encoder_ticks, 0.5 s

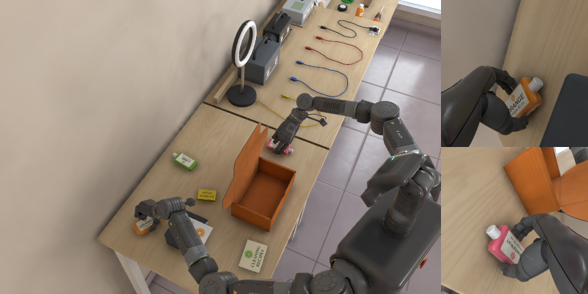R joints 81 46 -95 60 134 -64 -121, 573 -274 18, 36 14 -92, -36 93 0, 49, tips 16 15 124, 24 80 125, 6 79 125, -10 40 62, -21 39 56. L joints 59 29 -44 60 23 -61 4, 688 346 18, 7 41 -91, -98 18 0, 50, tips 16 -14 124, 23 -79 125, 6 -78 125, -10 -40 62, -21 -39 56. Torso joints 265. Base. Camera -17 638 1347, 45 -43 -78, -71 -71 -1
2972,2571,970,2726,3574,1316,667,49,16,15,124,24,80,125,6,79,125,-10,40,62,-21,39,56,2716,2377,1551,2732,2313,1356,2090,50,16,-14,124,23,-79,125,6,-78,125,-10,-40,62,-21,-39,56,265,0,0,2048

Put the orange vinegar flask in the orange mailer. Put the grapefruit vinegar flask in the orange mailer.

2984,2578,973,2741,3568,1311,684,34,16,29,122,23,74,124,6,69,123,-10,40,58,-21,40,53,2716,2377,1551,2732,2313,1355,2090,34,16,-28,122,24,-72,125,6,-68,123,-10,-40,58,-21,-39,53,265,0,0,2048
